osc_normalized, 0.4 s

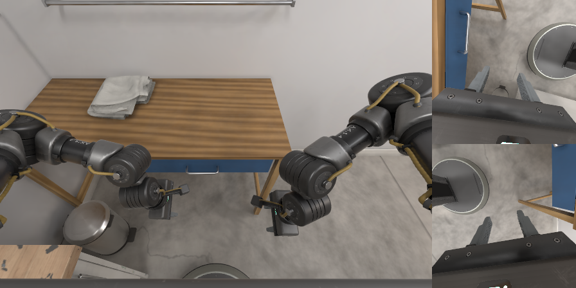R 319 -165 902, 17 14 -98, 99 0 17, 55. L 376 139 872, 24 -21 -95, -97 1 -25, 60. Base. Head 0 52. Camera 125 0 1519, 61 0 -79, 0 -100 0

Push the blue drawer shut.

done
